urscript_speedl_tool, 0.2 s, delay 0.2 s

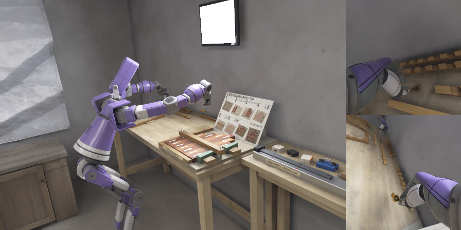R 188 553 1947, 0 100 1, 16 -1 99, 0, tips 15 40 125, 16 54 125, 7 45 64, -10 42 57. L -124 629 2543, 0 100 -1, -47 -1 -88, 5, tips 16 -31 124, 16 -59 124, 7 -44 74, -10 -40 65. Base. Camera 703, -3 28 96, 99 10 0

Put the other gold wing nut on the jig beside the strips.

speedl(in_tool([0.000, 0.000, 0.000, 0.00, 0.00, 0.00]), a=5) # right
rq_move(255) # right
set_thumb([0.000, 0.000, 0.000]) # right
set_index([0.000, 0.000, 0.000]) # right
set_middle([0.000, 0.000, 0.000]) # right
set_ring([0.000, 0.000, 0.000]) # right
speedl(in_tool([0.000, -0.001, 0.004, 0.00, 0.00, 0.00]), a=5) # left
rq_move(242) # left
set_thumb([0.000, -0.001, -0.001]) # left
set_index([-0.001, 0.002, -0.002]) # left
set_middle([-0.001, 0.000, -0.005]) # left
set_ring([0.000, 0.000, 0.000]) # left
set_base([0.000, 0.000, 0.00])
